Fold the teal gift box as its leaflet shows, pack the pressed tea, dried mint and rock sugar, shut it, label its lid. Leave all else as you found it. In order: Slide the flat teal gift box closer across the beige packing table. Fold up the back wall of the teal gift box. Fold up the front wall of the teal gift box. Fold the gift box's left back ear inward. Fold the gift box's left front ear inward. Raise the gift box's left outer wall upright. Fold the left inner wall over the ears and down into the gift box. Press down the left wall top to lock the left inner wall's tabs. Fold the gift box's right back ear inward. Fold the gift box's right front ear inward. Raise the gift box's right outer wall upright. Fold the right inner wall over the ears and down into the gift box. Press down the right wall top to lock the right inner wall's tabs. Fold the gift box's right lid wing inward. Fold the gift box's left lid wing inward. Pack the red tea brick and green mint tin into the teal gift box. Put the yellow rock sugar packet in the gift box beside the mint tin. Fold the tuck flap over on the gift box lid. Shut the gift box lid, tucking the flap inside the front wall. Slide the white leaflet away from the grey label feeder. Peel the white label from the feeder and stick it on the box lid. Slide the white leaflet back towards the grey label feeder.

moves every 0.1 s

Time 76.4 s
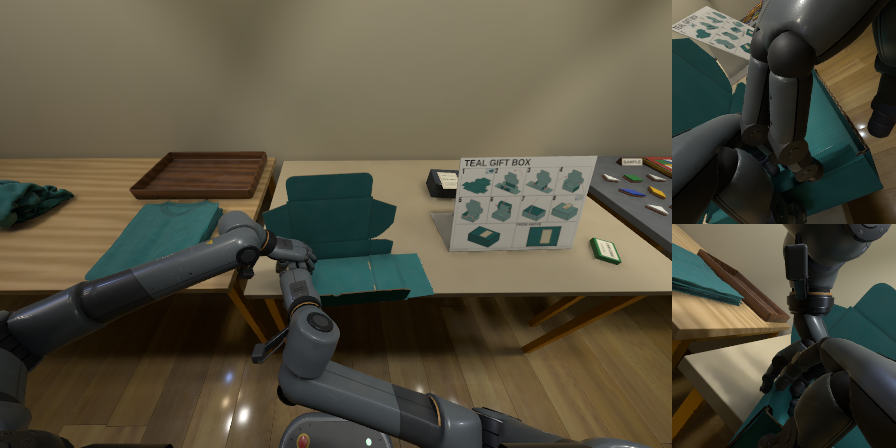C545 R474628319488592536471462588050t517512624i526575625m506582624r484582621e566625249 L474637337500600501404501471039t517481624i526427624m506424624r485424620e386581270 E500545

R526477499496497497500t500512500i500496500m500489500r501488500e515497502 Li500498501m500501500
R535487506493494496500i500495500m500489500e522495504 Lt500499500
R533495514490490494500t500509499i499491499m500499500 Li500499500
R528500518488488493500t500499500i500498500m500499500 Lm500501500r500499500
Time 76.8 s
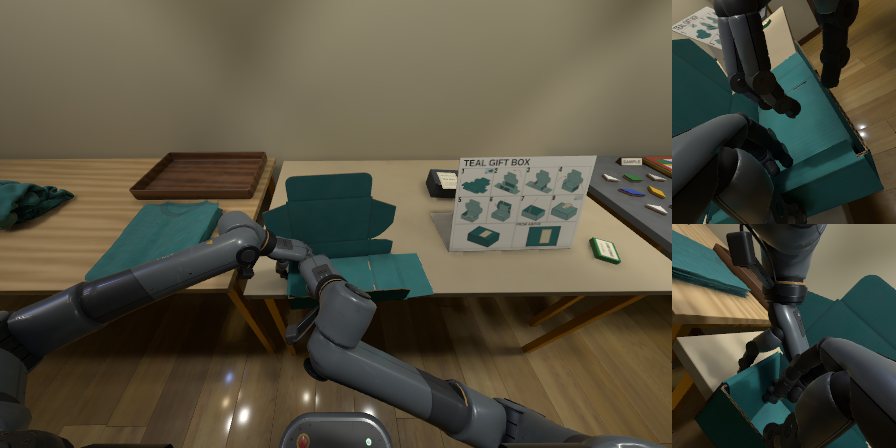C545 R487623322491597524459474588030t517524623i525568625m506574624r485570621e573623252 L474637337501600501404501471041t516482624i526426625m506424625r485424621e386581271 E500545

R526501518488488493500t500502500i500498500m500498500 Lt501499500m499500500
R526501517488488493500t501515496i499492498m500493499
R527501517488488493500t500501500i500501500m500498500
R527502518487488492500 Lt500499500
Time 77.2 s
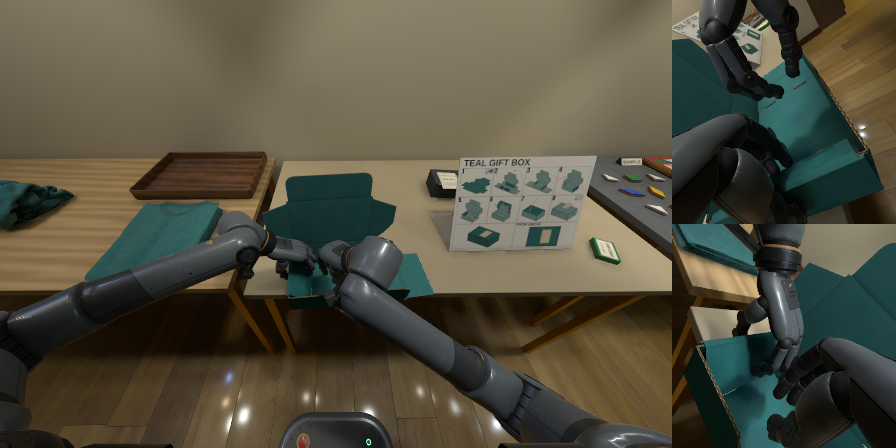C545 R499624329499600505442495582022t517529622i525566624m506569624r485570621e579618260 L474637337501600501404501471042t517483624i526426624m506424625r485423620e386581270 E500545

R526502517487488492500
R523505518491486495500
R519512519496484498500 L500501500
R515519519499484499500
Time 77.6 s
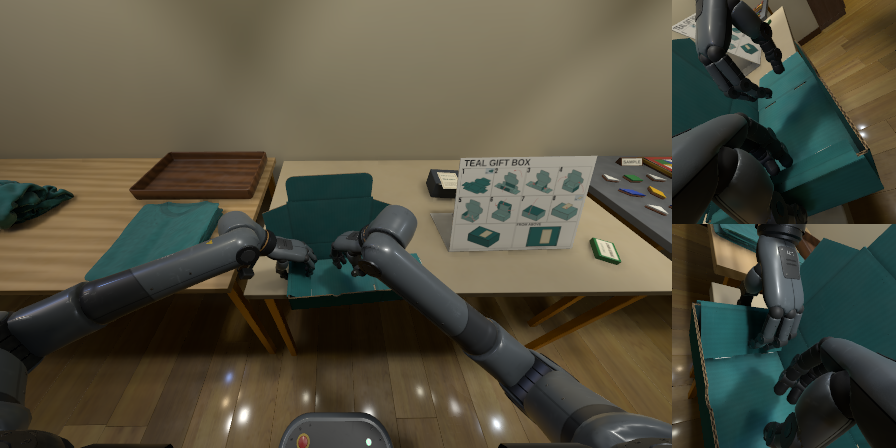C545 R509627336505600495426507567029t517524623i526570625m506570624r485570621e584613267 L474637337501600501404501471042t517483624i526426624m506423625r485423620e386581270 E500545

R513524518500485500500
R509531515500489500500 L499504500499503501500t500495499i500502500m500502500
R504539509500495500500 L497508501499509502500t501493499i500503500m500503500
R501536504 L496510501499513502500
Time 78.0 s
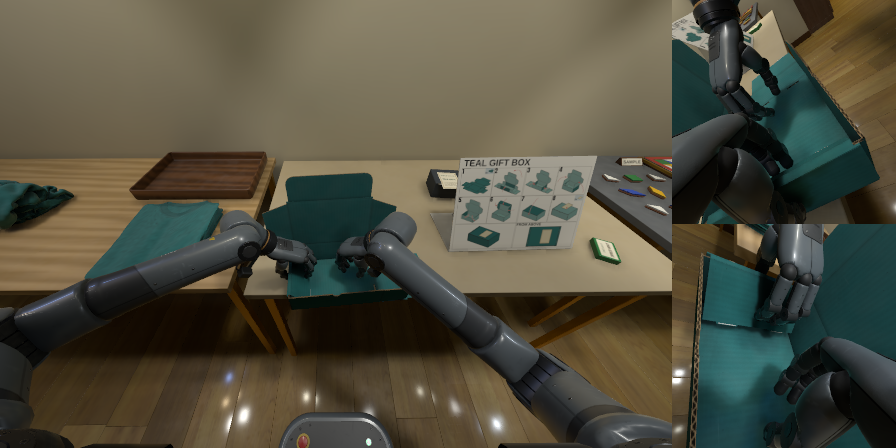C545 R512641342506600496418507557029t517524623i526570625m506570624r485570621e587612267 L473639337499600500402499479037t517479623i526427624m506425625r485423620e387581272 E500545

R500525501 L496511501499514503500t500495500i500502500m500503500
R499515500 L496512500499510502500t500496500i500503500m500503500
R499511500 L496512500500504501500t500496500
R501510499 L496509500t500496500i500504500m500503500
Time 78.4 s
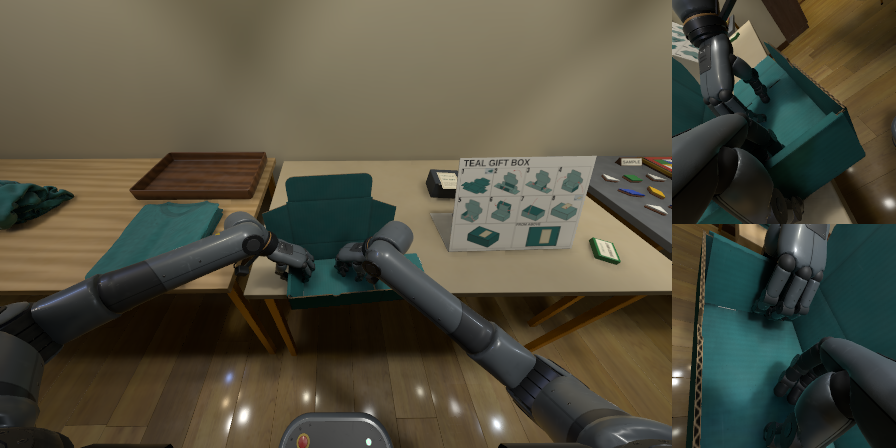C545 R512645343505600497418506557028t517524623i525567624m506570624r485570621e586613265 L472644337497600500400497491029t517474623i526429624m506428624r485423620e389582275 E500545

Ri500503501 L497505500t500496499i500504499
Ri500504501 L497502501t500496499i500505499m500503499r500501500
Ri500505501 L497501501t500495499i500506499m500504499
Rm500501501 L497501501t500495499
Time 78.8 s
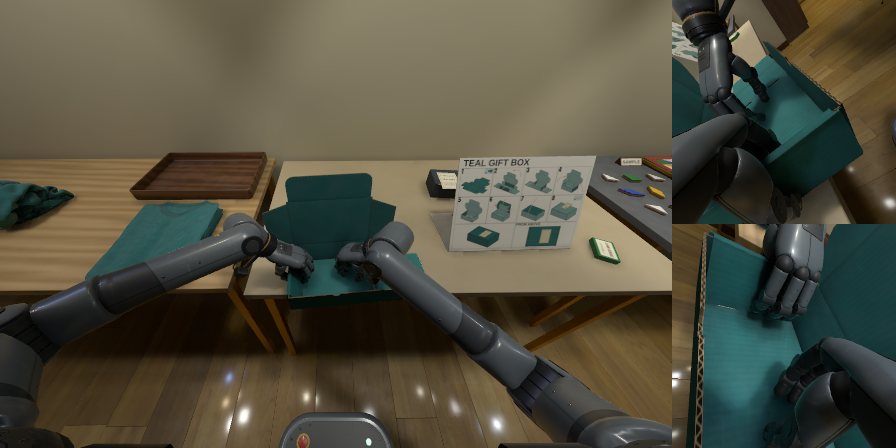C545 R512645343504600497418505557028t517524623i525567624m506570624r485570621e586613265 L471644337497600500400497491025t517471623i526430624m506429624r485424620e388582274 E500545

Ri500506502 L496500501t501494499i499507499m500504499
L496500501t501494499i499508499m500504499r500501500
Ri501507502 L496500501t501494498m500505499
L496500501t501493498i499510498m500506499r500501500
Ri501508502 L495500501t501492498r500501500
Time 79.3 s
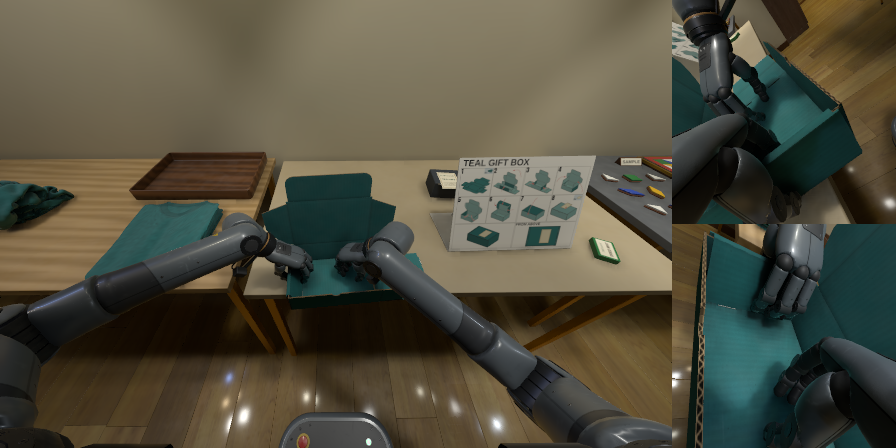C545 R512645343504600497418505557028t517524623i525568624m506570624r485570621e586613265 L471644337497600500400497491024t517469622i526429625m506429625r485425621e388582274 E500545

Li499511497m500507498r500502500
Ri501508502 L496500501t501491498i499512497
Ri501509502m500500501 Lt501491497r500502500
Lt501490497i499513497m500508498r500502500
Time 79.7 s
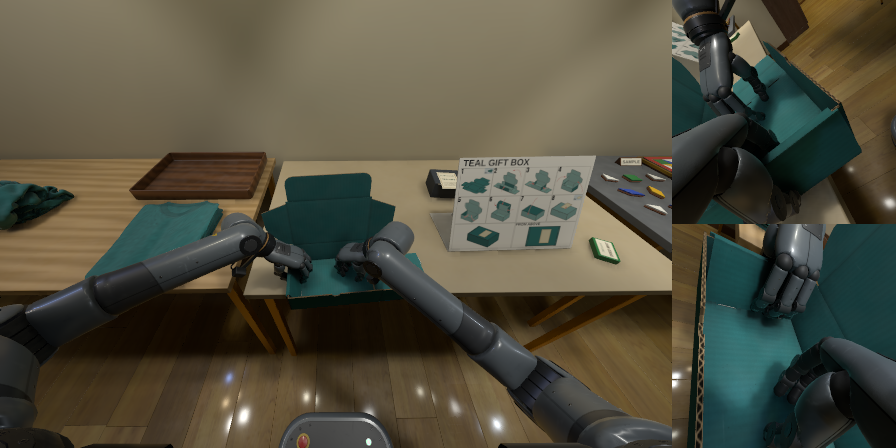C545 R511645343504600497418505557029t517524623i525568625m506571625r485570621e586613265 L470644337497600500400497491022t517468622i526430625m506429625r485427620e388582274 E500545

Lt501488496i499515496m500509497r500502500
Ri501510501 Lt501487496m500509497r500502500
Lt502486495i499515496m500509497r500502500
Lt502485495r500502500
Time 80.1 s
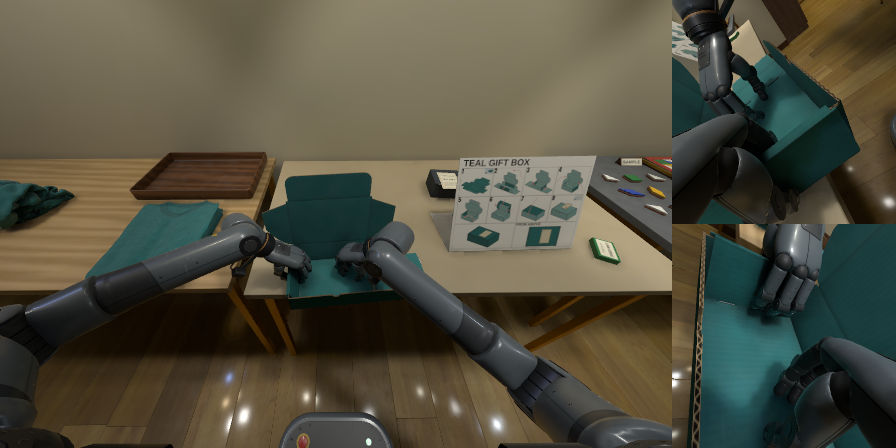C545 R512645343504600497418505557029t517524623i525568624m506570625r485570621e586613265 L470644337497600500400497491016t517465622i525434624m506433624r485429620e388582273 E500545

Ri501511501m500499500 Lt502485495i499514496m500507498r500502500
Lt502484494m500507498r500502500
Ri501511502 Lt502483494i499514496m500507498r500502500
Ri501512502 Lt502483494i499514496m500507498r500503500
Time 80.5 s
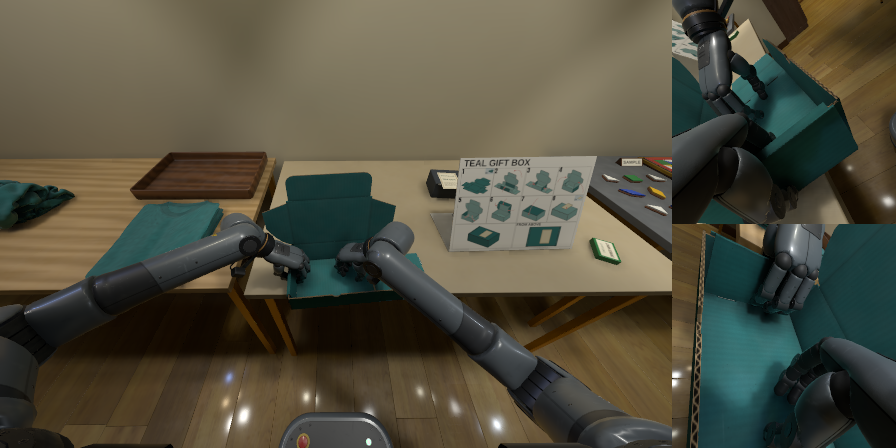C545 R512645343504600497418505557029t517524623i525568624m506570624r485570621e587613265 L470644337497600500401497491009t517463621i525438623m506437623r485432620e388582273 E500545

Lt503482493i499514496
Lt503481492i499513495m500506498r500503500
Ri501513502m500499501 Lt503480491i499513495m500506498r500503499
Lt503478490i499514494m500506498r500503499
Lt504477490i499515494m500507498r500503500
Ri501513502 Lt504476489i499516494
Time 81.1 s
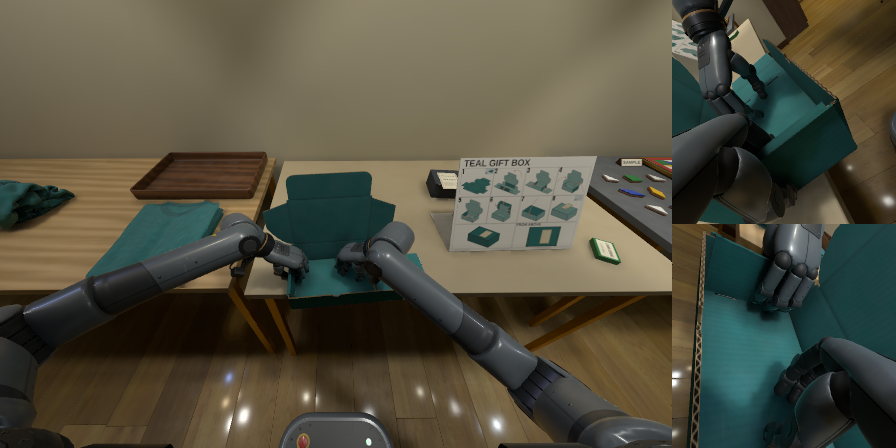C545 R512645343504600497418505557029t517524623i526569624m506570625r485570621e587613265 L470644337497600500401497490004t517461621i525441623m506440623r486437620e388582273 E500545

Ri501513502 Lt504475488m500508497r500502500
R501508499 Lt504473487i499517493m500509496r500503499
R501499499i501513502
R501492499m500499500 Lt505471486i499518492m500509496r500502500
R500492499 L502499501500501500500
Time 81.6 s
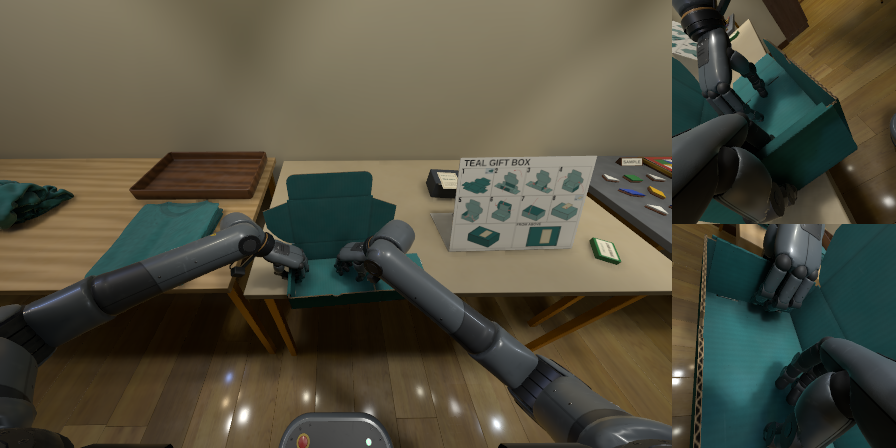C545 R512644342505600496418507557035t517524623i527580626m506570625r485570621e587613265 L470644337497600500401497490004t516461621i525441624m506441623r486439620e388581273 E500545

R500495497500502499500i499493499 L500499499500502500500t506470485i498519492m500510496r500502500
R501498495500503500500i499489498 L500500498500503500500t506469484i498520491m500511495r500503499
R501499494500503500500 L500500498500503500500
R501500495500502500500i500495499 L501500499500503500500t505469483i498522490r500503499
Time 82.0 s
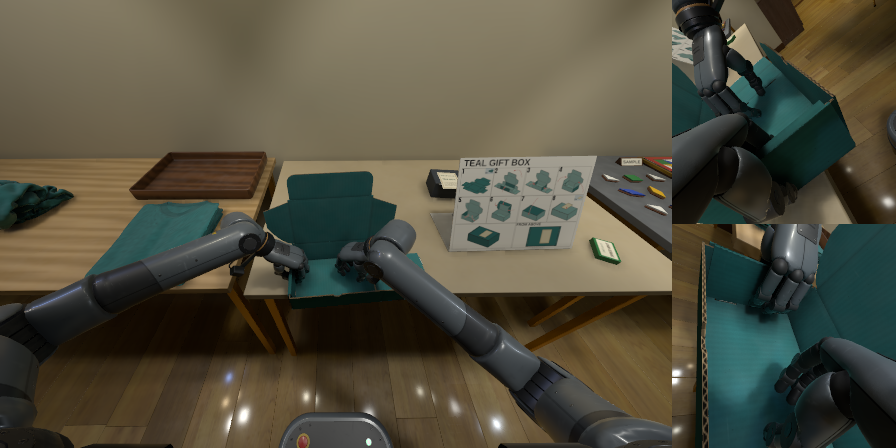C545 R512642340506600496420507560030t517524623i526572625m506569625r485570621e587613264 L470644337497600500400497494003t517460622i525441624m506441624r486440620e388581273 E500545

R500501496500502500500
hold
hold
hold
hold
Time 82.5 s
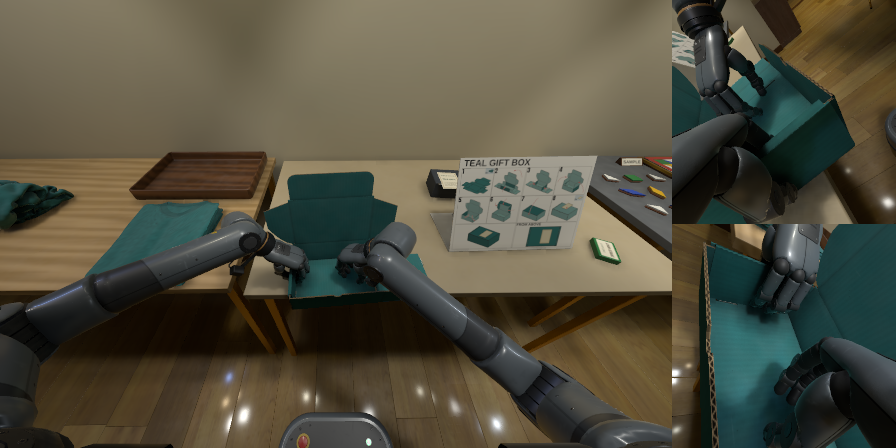C545 R512643339505600496421507561029t517523623i526570625m506569625r485570621e587614263 L470644337497600500400497496003t517460622i525441624m506441623r486441620e388581273 E500545

R501506506500498500500
R501511510500496500500
R500512508500496500500
R500510502 Lt504476489i499517493m500509496
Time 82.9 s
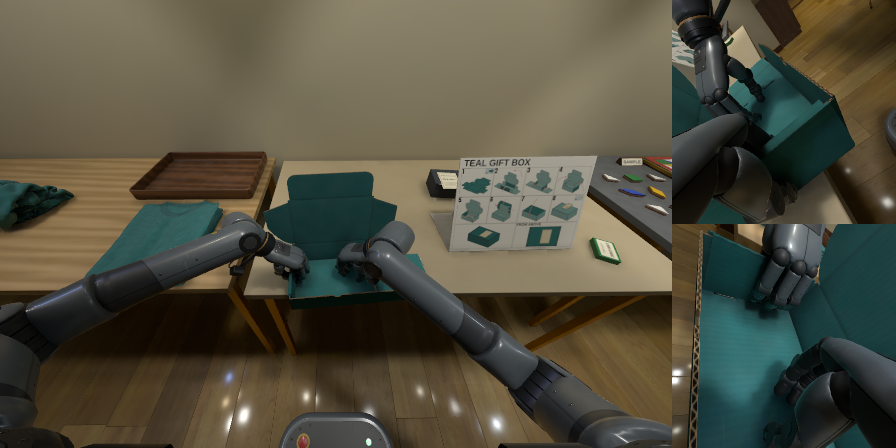C545 R512645342505600496419506558027t517523623i525567624m506568624r485570621e587613265 L470644337497600500400497496003t517460622i525441624m506441624r486441620e388582273 E500545

R502509500i500503501m500503500 Lt501491497i500506498m500503499r500501500
Lt500501500i500499500m500499500r500499500
Ri500505502m500504501 L500500500t500501500i500499500m500499500r500498500
Rm500503501 Lt500501500i500499500m500498500r500498500
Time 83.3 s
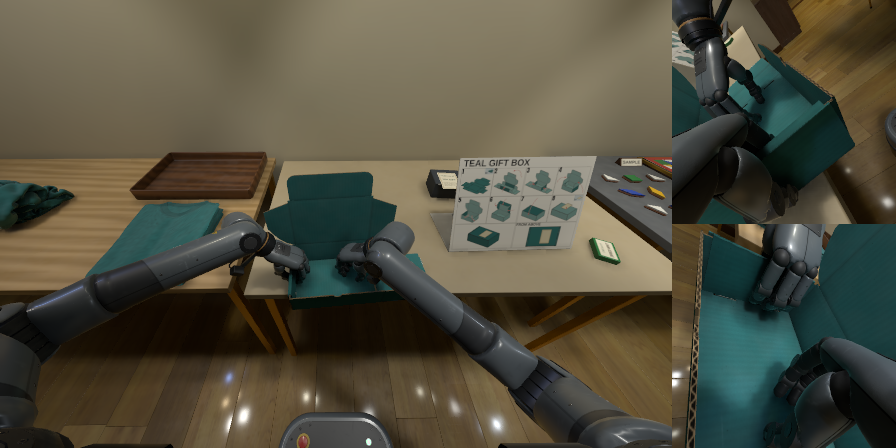C545 R512645343504600497418505557027t517524623i525567624m506569624r485570621e587613265 L470644337497600500400497496008t517463622i525439625m506439624r486440620e388582274 E500545

Ri501506502m500503501 Lt500501500i500498500m500498500r500497500
Ri501507502m500503501 Lt500501499r500499500
Ri501508502 Lt500501499m500499499r500501500
L500498502m500500499
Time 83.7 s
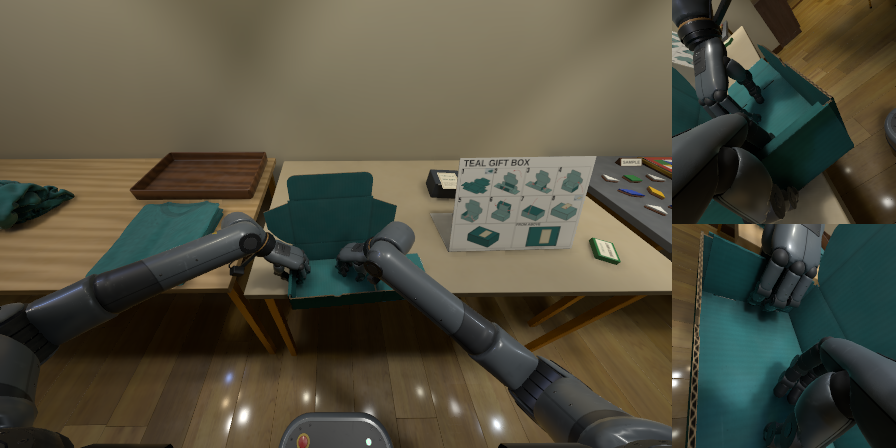C545 R512645343504600497418505557028t517524623i525567624m506570624r485570621e587613265 L470644337497600500400497496011t517464621i525437625m506437624r486438620e388582274 E500545

Ri501509501 L500488507499498500500m500501500r500501500
L500476510499496500500
Ri501510501 L501464505i500502499
R502509500i501510502 L501457499500499500500i500502500
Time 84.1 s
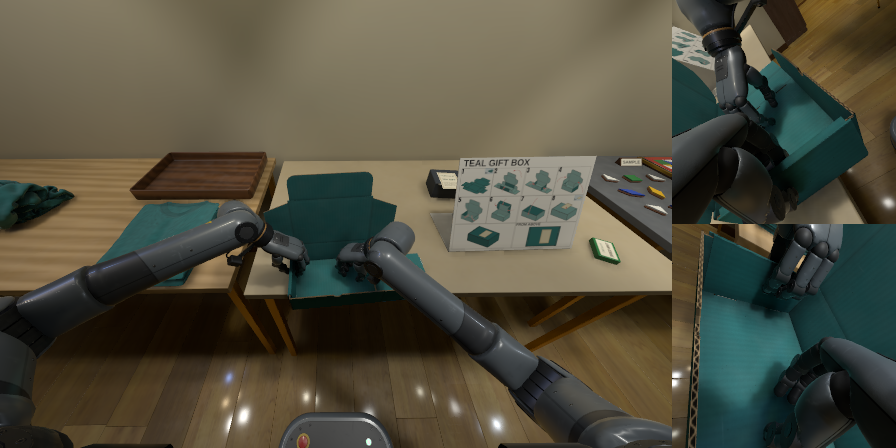C545 R512645343504600497418505557028t517524623i525567624m506570624r485570621e587613265 L470637339497600500400497492011t516464621i525437624m506438624r486439620e387578275 E500545

Ri501511502 L501466497i500501500
L501480498t500501501
Ri501511502 L500492500t500503501i500499500m500499500r500499500
Ri501512502 Lt500504501r500498501
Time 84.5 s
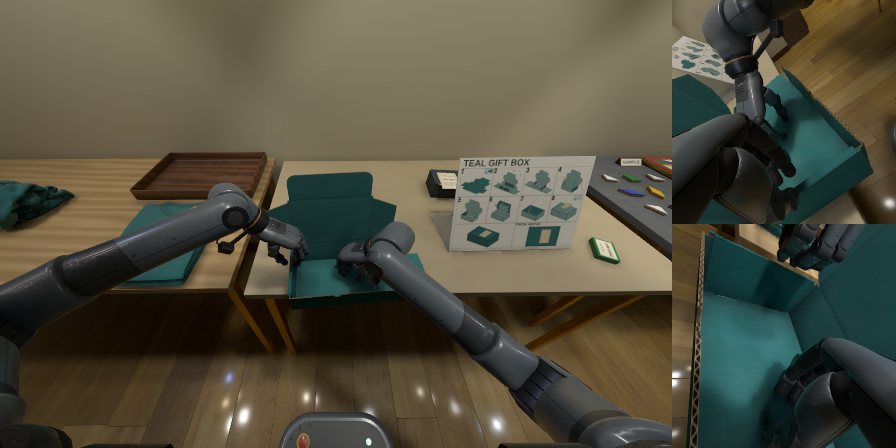C545 R512645343504600497418505557029t517524623i525568624m506571624r485570621e587613265 L470624337497600500400497492011t516466622i525438624m506438624r486439620e385574275 E500545

Rm500501501 Lt500504501i500499500
L500501502t500501502i500502501m500501501r500501501
Ri501513502m500500501 Lt500498501i500504500m500503501r500504500
Lt501496501i500505500m500504501r500505500
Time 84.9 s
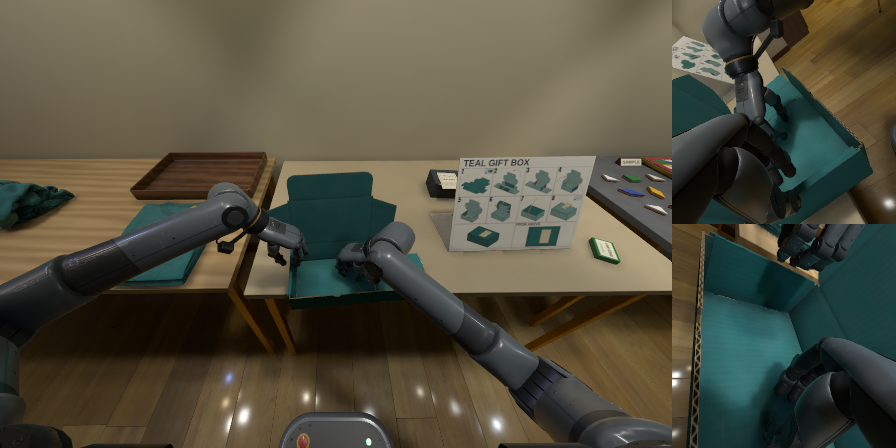C545 R512645343504600497418505557029t517524623i525568624m506571624r485570621e587613265 L470623337497600500400497492013t516468624i525439625m506438625r486439621e385574275 E500545

Ri501514502 Lt501494500i499506500m500505500r500505500
Rm500500501 Lt500495500i500505500m500506500r500505500
Lt500494500i499506500m500506500r500505500
Ri501514502m500499501 L500502501t500495500m500506500r500505500
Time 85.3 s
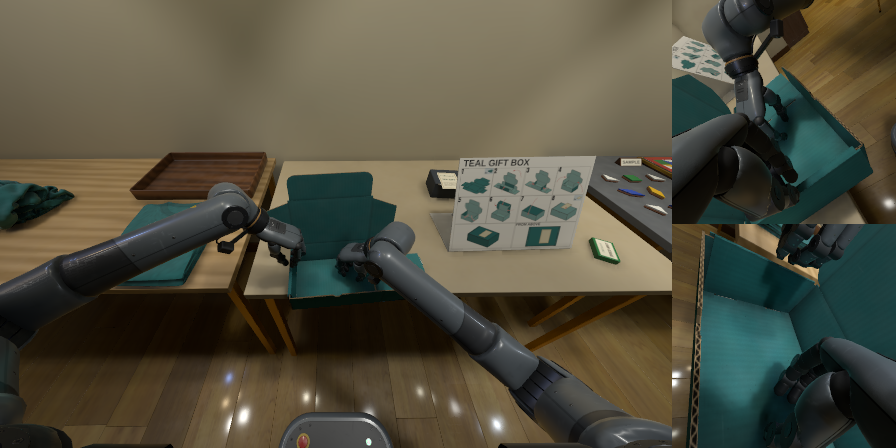C545 R512645343504600497418505557029t517524623i526569624m506571625r485570621e587613265 L470623337497600500400497492002t517463624i524445625m506444625r487444621e385574275 E500545

L500505501t500496499i500503499m500502499
Ri501514502 L500509502t502483493i499511495m500506497
Ri501514502 L500511502t504470486i499518492m500509496
L500511502t503476490i499515494m500507497
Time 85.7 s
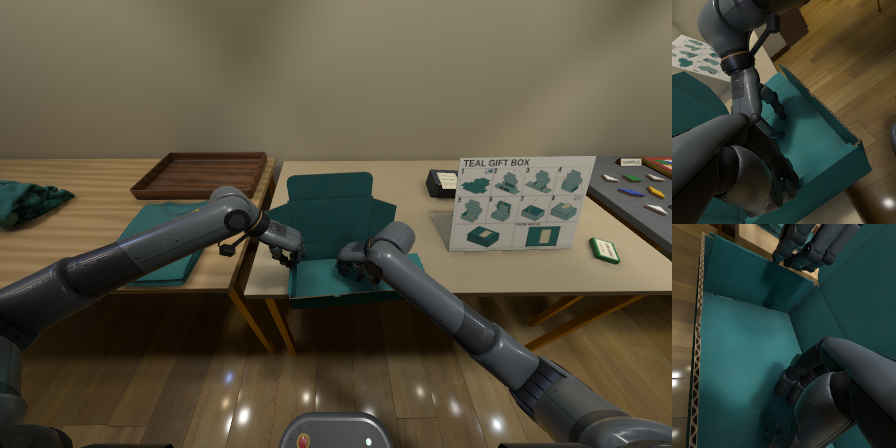C545 R512645343504600497418505557030t517524623i526570625m506570625r485570621e587613265 L470626337497600500400497492000t516456622i524448624m506449624r487448621e386575275 E500545

L500510502t502486494i499509496m500504498e500500500
L499511502t502496498i500504499m500501500
Rm500499500 L498511502t501500499i500500499m500498501
Ri501513501 Li500499500
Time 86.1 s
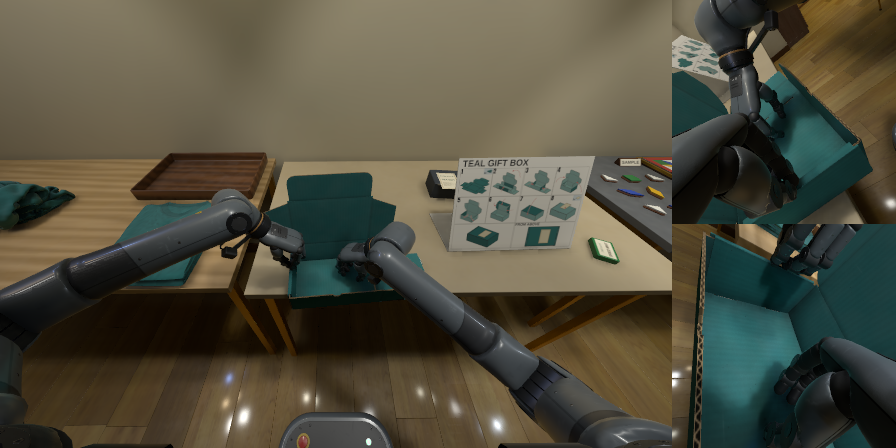C545 R512645343504600498418505557030t517524623i526571625m506570626r485570621e587613265 L471627338497600501400497492000t516459623i524450624m506451623r487449621e385575276 E500545

Rm500500499 Li500499501r500504500
Lt501494498i500502500m500498502
Lt501492498m500499502r500499500
Ri501512501 Lt501491498i500502499m500499501
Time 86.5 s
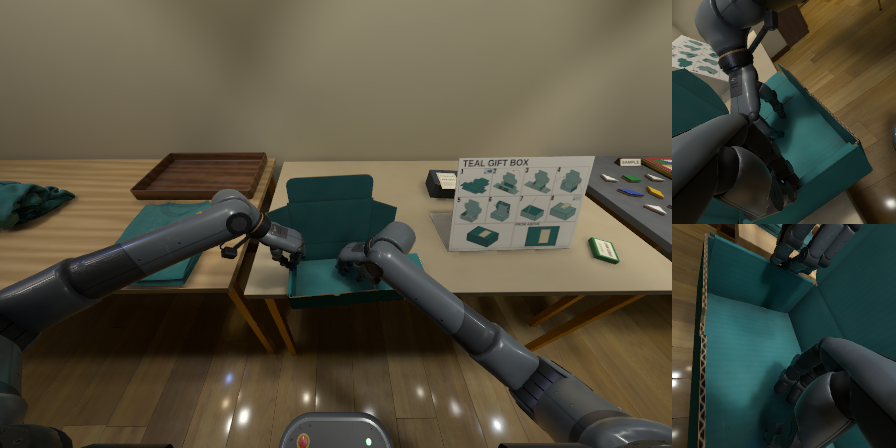C545 R512645343504600497418505557030t517524623i526571625m506570625r485570621e587613265 L471627338497600501400497492000t516460623i524451624m506452623r487451621e385575276 E500545

Lt502490497i500503499m500499501
R500511501500500500500 L497500502t502493498i500501499m500497501r500497500
R501512500502500503500i501511500 L498488502t501497499i500498500m500496502
R502511500502501503500 L506485502499494501500t501507500i501492500m500491501r499492500
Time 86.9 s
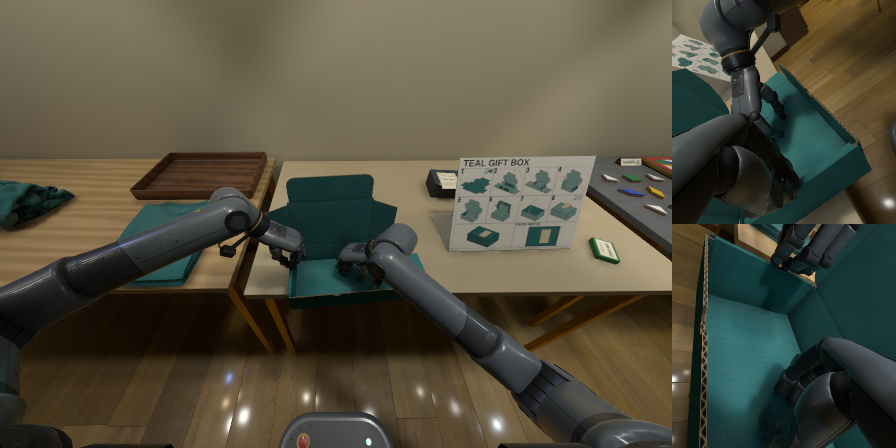C545 R512645343500600499418501557029t517524623i526569624m506570624r485570621e588614263 L470625337497600500400497492000t516458623i524448625m506449624r487447621e385574275 E500545

L516489501500487502500t501514501i501488500m500487501r499492499
R501510497500503499500i501508500 L522495500500484502500t501517501i501487500m500483501r499488500
R501510494500505499500t500507499i500495500m500498500 L522497501499484502500i501488500m500488500r499490500
R501510490499508500500t502516496i499488498m500495498 L515498501499489501500r499491501
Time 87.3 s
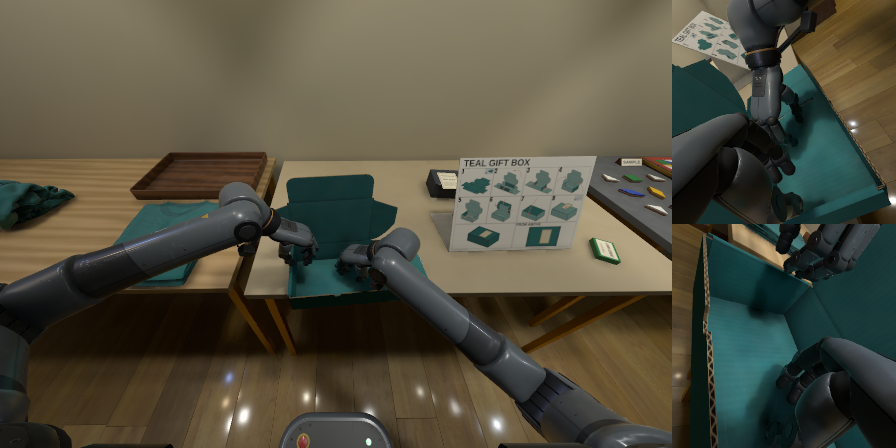C545 R513645342500600501421499561032t515525623i526579625m506570624r485570621e588615260 L478622337494600498404493471025t517474624i525434624m506432625r486435621e387575278 E500545

R501509486499510500500t504524493i498481497m500493498
R501509489t503519494 L500500500501499500500
R501508497498500498500t499485504i500497501m500505502 Lr500499500
R502508501498498498500
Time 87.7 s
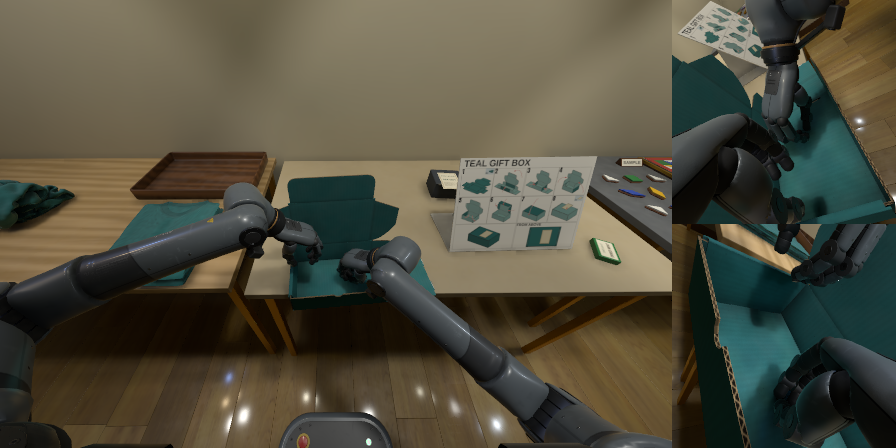C545 R513646339499600501426498567004t518543619i525564623m506564623r485570621e588616256 L480621337494600498406493467030t517476624i526430624m506430624r485430621e388575278 E500545

Ri501507503
R503508500t499486502i501508502m500505501
Rt499486502i501509502m500505501
Rt499487502i501509502
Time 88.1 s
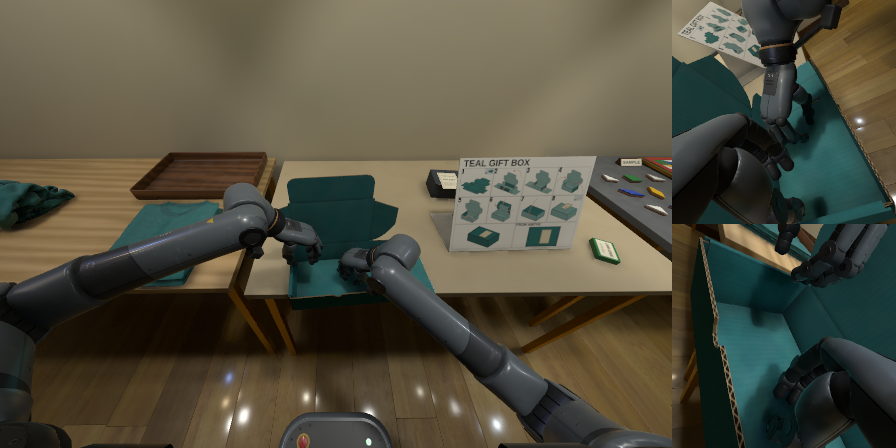C545 R513646339499600501425499566022t518529622i525565624m506569624r485570621e588616257 L479621337494600498406493467030t517476624i526430624m506430624r485430621e388575278 E500545

Rt498487502i501510502m500503501
Rt498488502i501510502
Rt498488502i501510502 L500501502
Ri501510502
Rt498489501i501509501
Rt498490501i501509501m500499500
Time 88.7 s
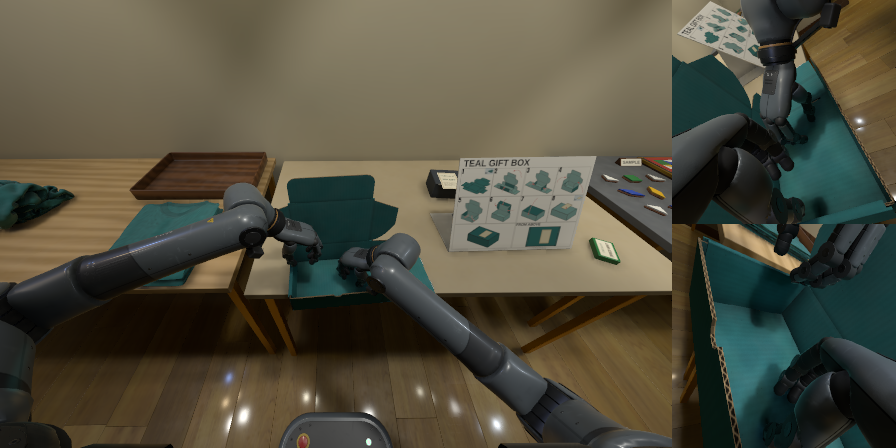C545 R513645339499600500425499566031t517523624i526569625m506572625r485570621e588616257 L479621337494600498406493467030t517476624i526430624m506430624r485430621e388575278 E500545

Rm500498500
R502506499 L502503502499498500500
R502496499 L507508502499491500500
R502481499t499494500 L510512502500486500500
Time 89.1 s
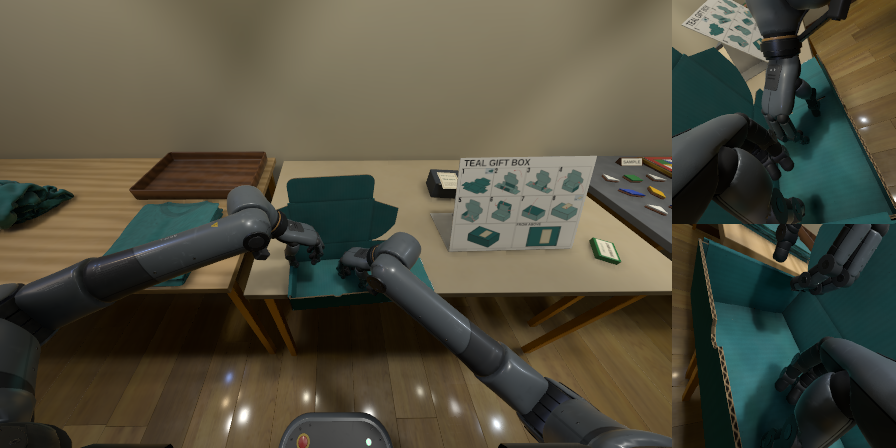C545 R513645339500600500425500566040t516516624i526575626m506570625r485570621e588616257 L481623337494600497408493462030t517476624i526430624m506430624r485430621e389576278 E500545

R501461499t500504500i500499500 L511513500501484500500
R503454495501498500500t501502500i500499499m500505500r499506500 L511512499501483500500
R509461492501493501500t501500500i500501499m500507500r499508500 L511512500500483500500
R517471490501489502500t501499499i500502499 L511515501500485500500
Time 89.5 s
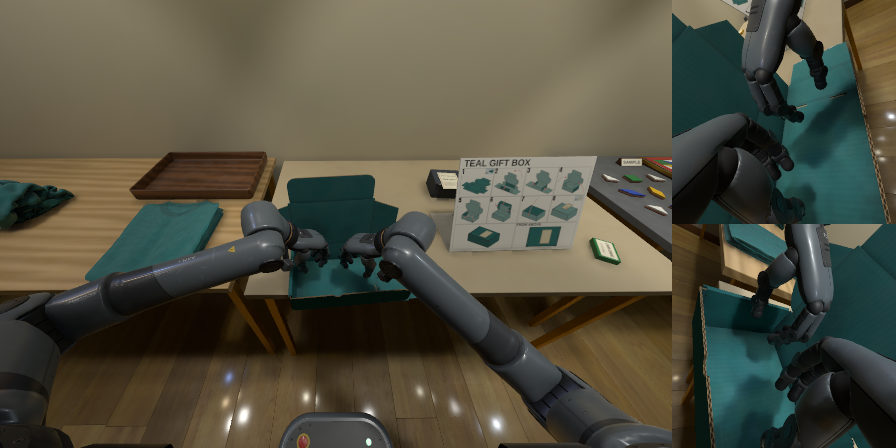C545 R516627336499600501421498561043t516516624i526577625m506576625r485576621e591613261 L486629337495600495421493439030t517476624i526430624m506430624r485430621e392583278 E500545

R523479489502486503500 L510520501500487500500
R528485491502486504500e519493486 L507525501500490500500
R534490499501489504500e517493487 L503533502
R540494508501492503500e516491490 L500536503501498500500
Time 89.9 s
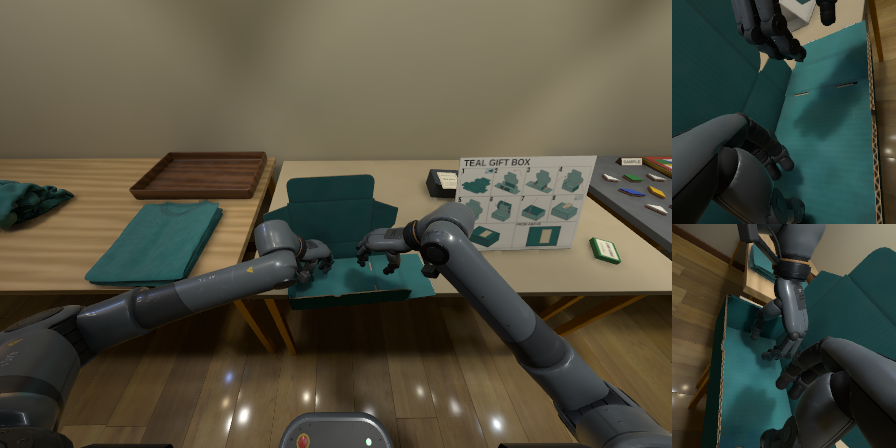C545 R528620334493600504411492546044t517516623i526578625m506577625r485578621e599609256 L488640338495600495429493430030t517476624i526430624m506430624r485430621e396590277 E500545

R545497516501495502500e514490493 L499527503
R540498522500497502500 L500517501
R520499531500499501500 L500512500
R503500538 L499513498i500498501
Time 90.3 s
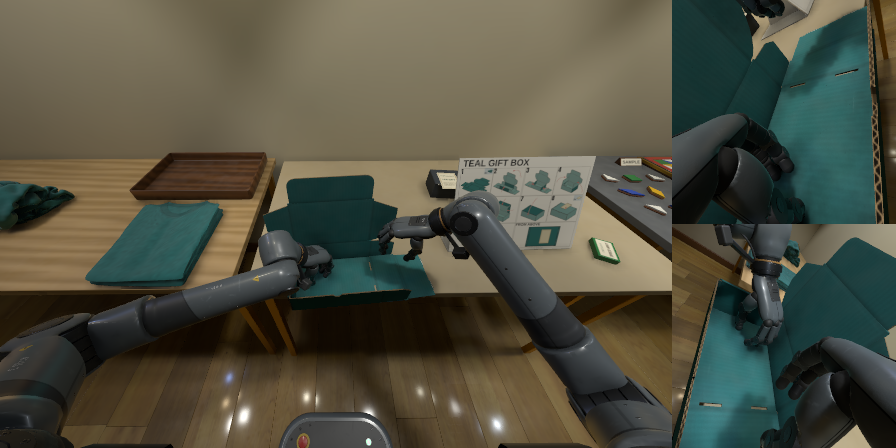C545 R541619346490599505410489542044t517516623i526578625m506577625r485578621e602606258 L489646340496600497430495429028t517476624i525433623m506431624r485430621e397593276 E500545

R496501538 Li500496502
R496501530
R498501517 Li501494502m500498501
R500501501 Li501493502
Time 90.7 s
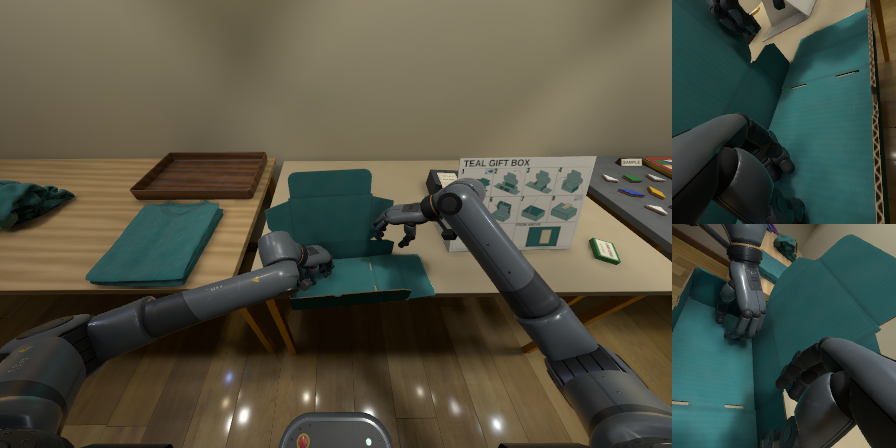C545 R540620355490599504410489542044t517516623i526578625m506577625r485577621e599603268 L489646340497600497430496429027t517476624i525434624m506431624r485430621e397594275 E500545

R502500479 Li501492502
R509502467500498500500t500496500i500503500m500504500r500505500 Li501491503m500498502
R522504474500494501500t500492500i501507500m500508500r499508500 Li501490503m500497502
R533507485500491503500 Li501490502
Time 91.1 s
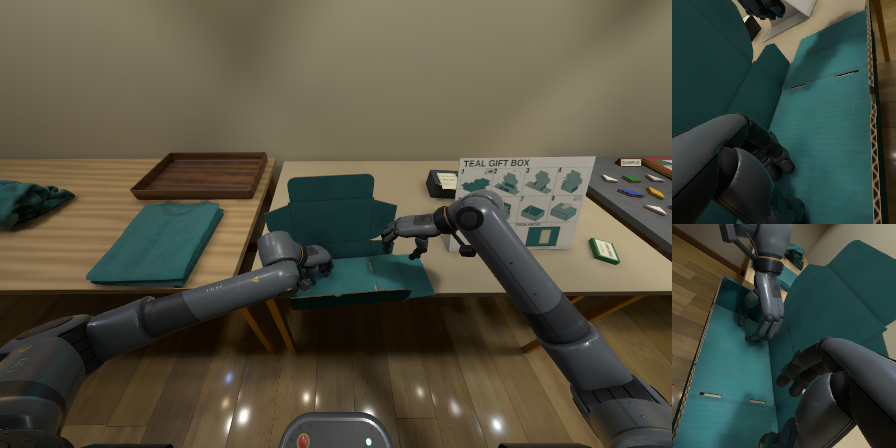C545 R546620345489599505408488537054t517511624i527582625m506583625r484583621e603605259 L489645340497600498430497429028t517476624i525433625m506430625r485430621e397594276 E500545

R537508491500489503500 Li501489502
R537508492500489503500r500501500e507498488
R537507491500489503500 Li501488502
R531507492500490502500 Li501487502
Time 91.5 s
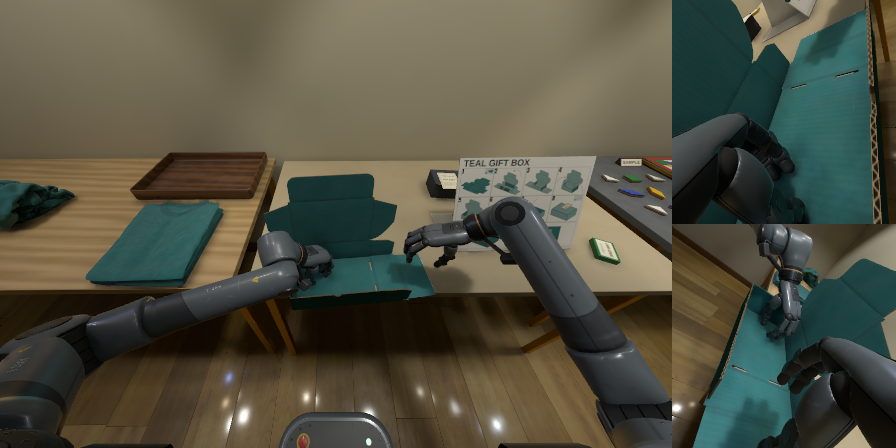C545 R561623340483599504404483522059t517509623i527584625m506585625r484585621e607603252 L489645340497600498429497429028t517476624i525433624m506430625r485430621e397594276 E500545

R517504497
R505502501499499500500 Li501486502
hold
Li501485502m500498501
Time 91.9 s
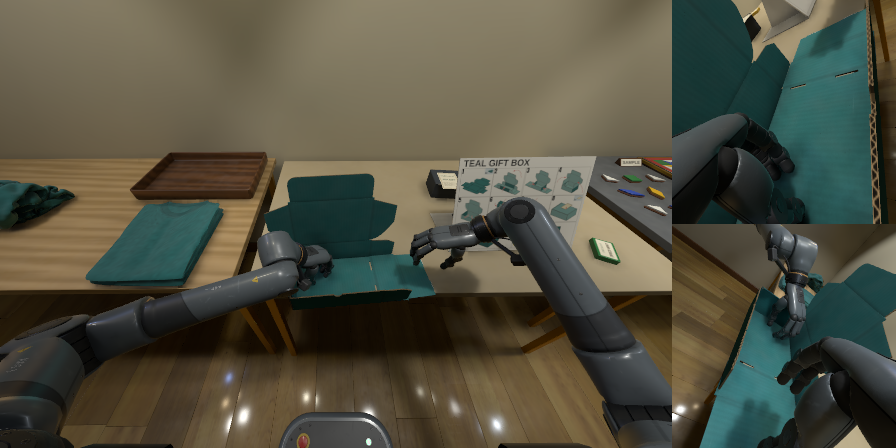C545 R564623339483598504403482519059t517508623i527584625m506585625r484585621e608602252 L489645340497600498429496429029t517476624i525433624m506430625r485430621e397594276 E500545

hold
Li501484502
R501502503 Li502484502
R501503504 Li502483501
hold
Li502482501
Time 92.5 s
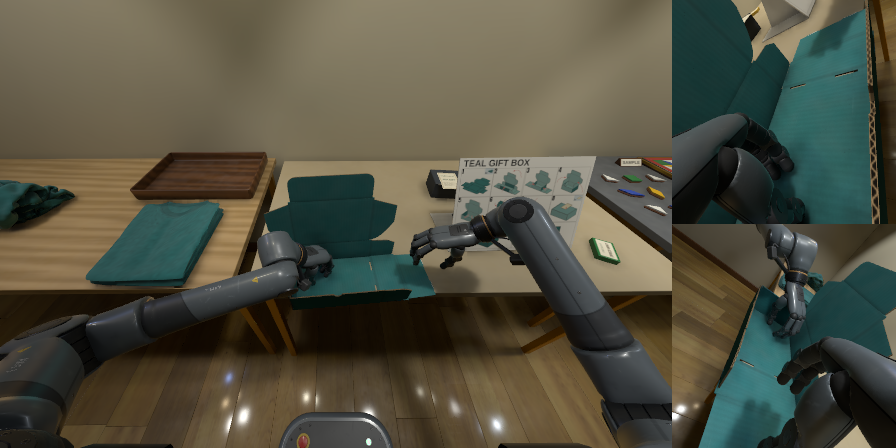C545 R564624339483599504403483519059t517508623i527584625m506585625r484585621e608602252 L489645340497600498429496429030t517476624i526431624m506429625r485430621e397594275 E500545

Lm500499501
hold
Rt507503501i500505500m500501500
Rt532519499i502516498m500514501r500505501 Li501485502
Rt552543486i504542486m500538497r498523499
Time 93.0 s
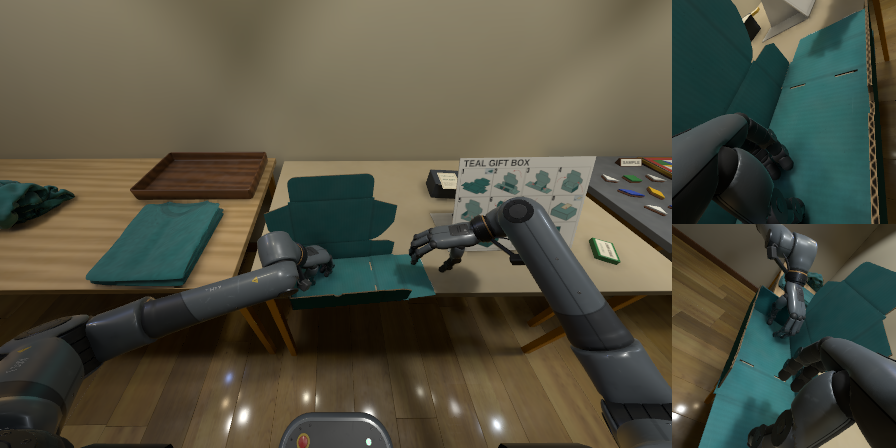C545 R564624339483598504403483519060t538518624i528596624m506594626r484589622e608602252 L489645340497600498429496429031t517476624i526430624m506429624r485430621e397594275 E500545

Rt547564468i505544480m500549489r496543489
Rt516571456i504534480m500549477r495546480 Lm500500501
Rt488556463m500531480r497529483
Rt481531480i501507493 L499513499
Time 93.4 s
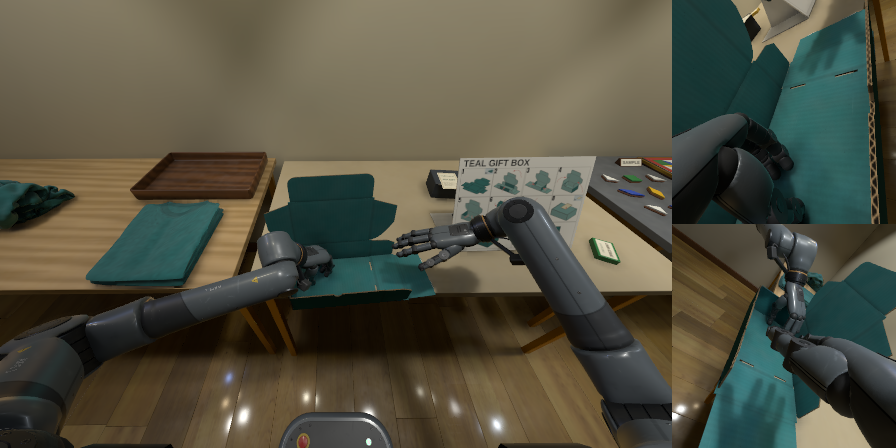C545 R564624339483598504403483519035t572591581i533637603m506648607r479636605e608602252 L489645340497600498429497429031t517476624i526430624m506429625r485430621e397594276 E500545

Rt487511493i500503496m500505495r499508492
Rt494504498i500504496m500502497
R505510507500504501500i500504496m500500499 L499506499i501485503
R511523516500511501500m500501499 L499495499m500500501
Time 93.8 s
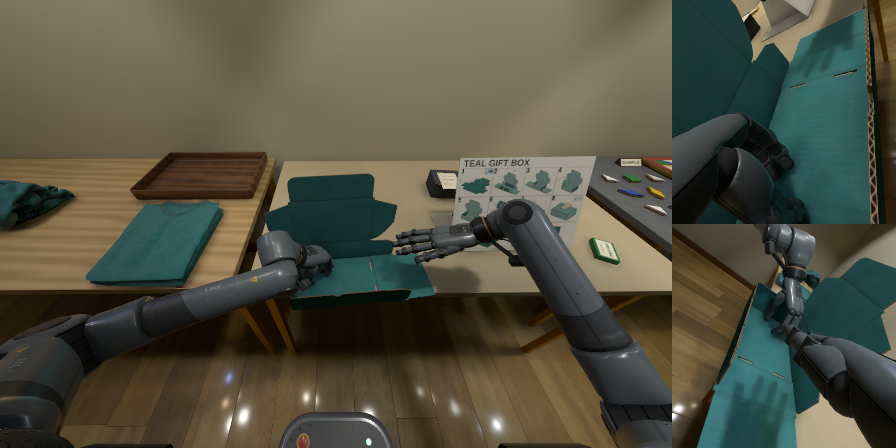C545 R565625340483598504404482521028t559603574i533642597m506653602r478644597e608603252 L489645339497600497429496429031t517476624i526428625m506429625r485430621e397593276 E500545

R515532522501515502500t500500501m500500499 L500492500m500501500
R516534522501517502500m500499500 L501494501i500499500m500501499
R515532521501517502500t501499500m500499500 Li499511498
R515532521502517501500 Li499513498
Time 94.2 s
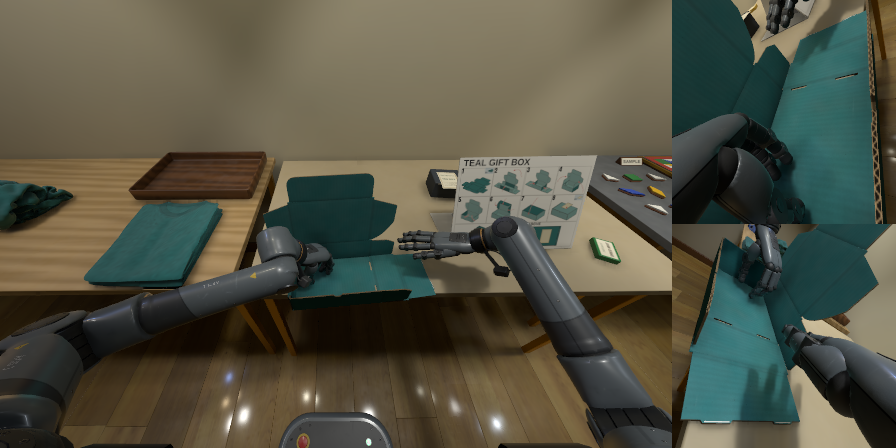C545 R572640350481598509414479546028t559603574i533643597m506652601r478644597e604607249 L488643338495600496430494429033t517476624i526423626m506430625r485430621e396592276 E500545

R515533521502517501500t499501500 Li499509498
R515534522502517501500 Li500504499
R511531516502513501500 L500500500
R505525507 Li500501500
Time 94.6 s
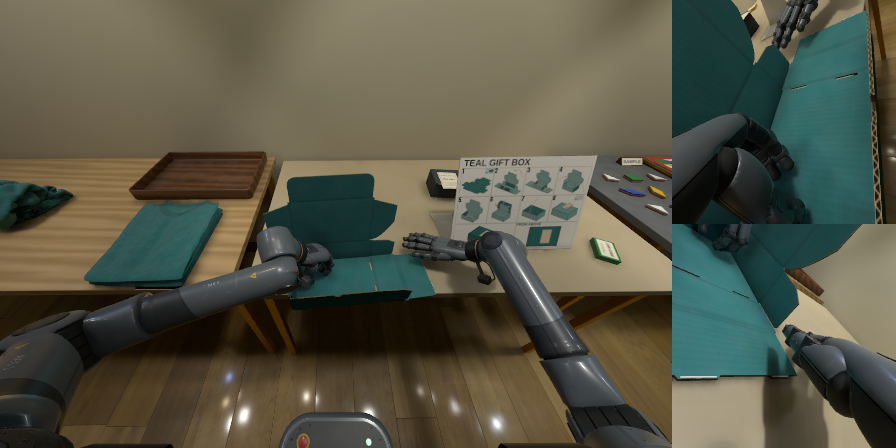C545 R577654358482597515425477562028t558603574i533643597m506652601r478644597e599610249 L488643338495600495430493429030t517476624i526429625m506430625r485430621e396592276 E500545

R501520500
R500515496
R501510492
R501505489m500501500 L500500500
